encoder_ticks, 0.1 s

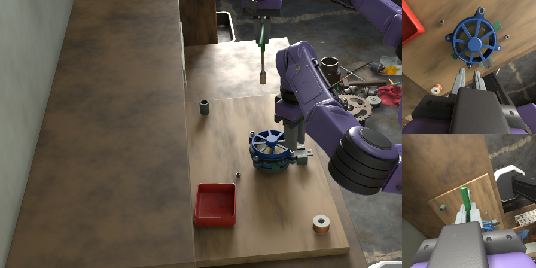R joints 107 67 103 102 -8 -157 -153, 453 -339 215, 0 0 -100, -99 17 0, 11. L joints 115 17 83 102 -34 -104 75, 401 -26 117, 0 1 -100, -66 -75 0, 21. Torso joints 607. Base. Camera 538 1027 982, 6 -78 -62, -100 -1 -7
3266,2810,3218,3203,1955,256,303,11,3352,2238,2994,3206,1661,860,2898,21,607,0,0,2048

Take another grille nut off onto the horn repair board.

3267,2809,3217,3203,1956,255,304,0,3350,2237,2993,3207,1658,861,2896,21,607,0,0,2048
